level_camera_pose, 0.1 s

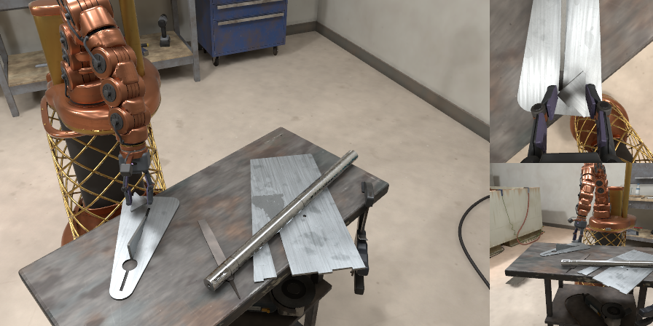R -281 776 865, 2 96 -28, -100 0 -7, 42. Camera 1612, 0 60 80, 100 0 0
R430694466502596472400500493042

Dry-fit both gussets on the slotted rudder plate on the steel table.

R429697466501596472400500494031
